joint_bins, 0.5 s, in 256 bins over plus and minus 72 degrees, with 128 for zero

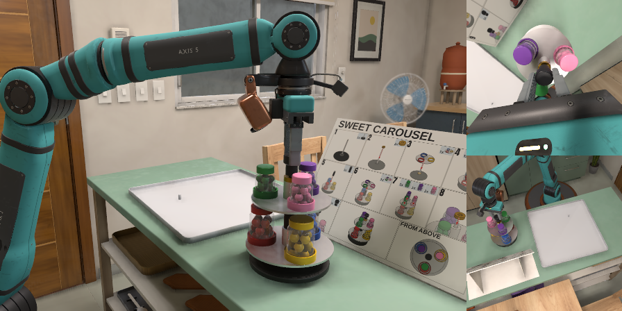R joints 31 14 69 0 97 165, 689 -378 227, 0 0 -100, -27 -96 0, 32. Camera 328 -1010 400, 34 91 -23, 94 -35 0

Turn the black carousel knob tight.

128 128 128 128 128 101 100
